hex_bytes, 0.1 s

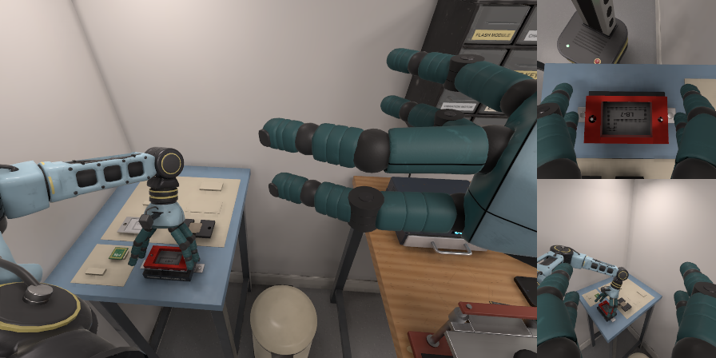R 59 83 165, -68 10 73, 72 -10 69, 112, tips 19 -66 131, 19 66 131, -19 66 131, -19 -66 131. L -237 527 349, -4 85 -52, -100 0 7, 112, tips 19 66 132, 19 -66 131, -19 -66 131, -19 66 131. Base. Camera 582, 0 64 77, 100 0 0

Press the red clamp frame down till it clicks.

8008008008008008000008008008008008008008008008008008008007F78047C58008008000CA800800800800800800800800800800800800800800800
